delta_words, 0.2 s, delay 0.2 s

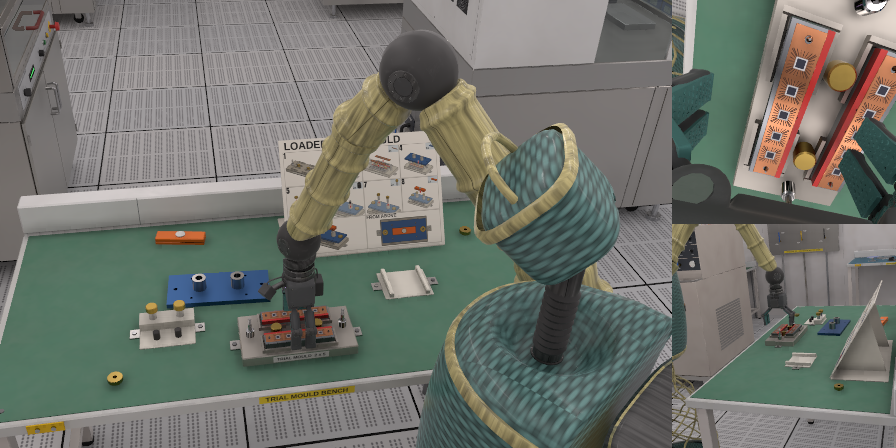R -48 1056 1170, 0 100 0, -19 0 98, 112. Base. Camera 1122, 2 56 83, 100 -3 0

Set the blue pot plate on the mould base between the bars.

R left 30 up 32 away 29 tipaway 0 B500500500
